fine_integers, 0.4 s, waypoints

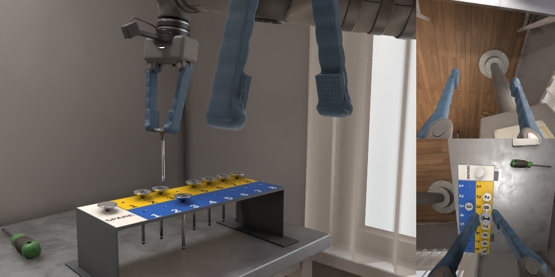R 640 -351 243, 6 18 -98, 95 -31 0, 31. L 338 43 308, 0 0 -100, -48 -88 0, 124. Camera 270 425 336, 34 -93 -14, -94 -34 0
64022,-35141,24264,-24513,-17720,-2306,3099,33796,4331,30785,30425,-7778,-9,12400

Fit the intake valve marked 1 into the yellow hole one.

68386,-27627,23628,-24500,-17727,-2353,112,33803,4334,30785,30426,-7771,-16,12400
